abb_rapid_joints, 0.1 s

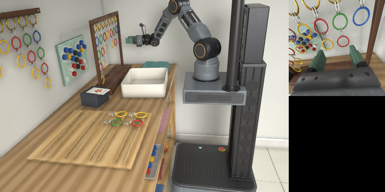R joints 43 38 100 127 64 -146, 595 -309 256, 100 6 3, 7 -100 -3, 67. Torso joints 469. Base. Camera 99 1367 580, 22 -89 -40, -98 -21 -7
MoveAbsJ [42.7,38.3,100.1,126.6,64.4,-145.9], vmax, fine, tool0;
g_MoveTo 67.5;
Set_torso [469.0];
Set_base [0.0,0.0,0.0];

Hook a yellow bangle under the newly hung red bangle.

MoveAbsJ [43.7,29.2,110.1,118.2,59.7,-140.9], vmax, fine, tool0;
